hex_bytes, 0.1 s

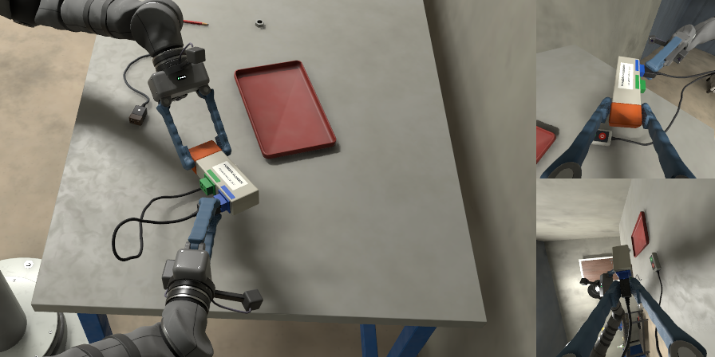R -34 902 580, 12 16 98, 7 98 -17, 16. L -48 919 713, 39 52 -76, -87 -6 -48, 55. Camera 1056, 6 81 59, 100 -7 0

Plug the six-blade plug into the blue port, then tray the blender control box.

800800800800800800FFF800800800800800800A36
